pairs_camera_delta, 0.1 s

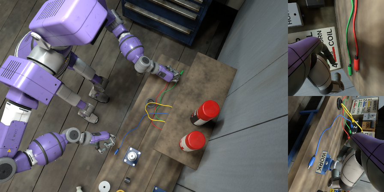R -171 260 1191, 41 77 49, 76 -58 28, 13, tips 17 27 106, 17 67 108, 7 44 74, -10 40 66. L 179 -138 1365, 68 -33 66, -58 -79 20, 13, tips 17 -27 107, 17 -67 108, 6 -43 74, -10 -40 66. Base. Camera 1320, 3 -28 -96

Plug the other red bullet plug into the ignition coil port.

R: position x=+0 y=+0 z=+0 rotation rx=-0.1 ry=+0.0 rz=+0.0 index index_x=+0 index_y=+0 index_z=+0 middle middle_x=+0 middle_y=+0 middle_z=-1 ring ring_x=+0 ring_y=+0 ring_z=+0 | L: position x=-2 y=+2 z=+6 rotation rx=+0.1 ry=-0.6 rz=-1.9 grip=+1 index index_x=+0 index_y=+0 index_z=+0 middle middle_x=+0 middle_y=+0 middle_z=+0 ring ring_x=+0 ring_y=-1 ring_z=-1 | base forward=+0 left=+0 turn_left=+0.0
